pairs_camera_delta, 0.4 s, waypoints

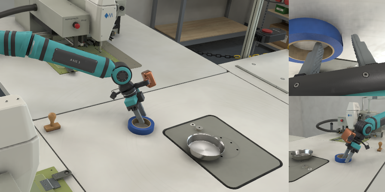R -9 93 1661, 40 83 39, 13 -47 87, 52. Camera 906, 11 -87 -48

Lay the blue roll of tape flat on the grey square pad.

position x=+1 y=+2 z=+1 rotation rx=+0.0 ry=+0.5 rz=+0.0
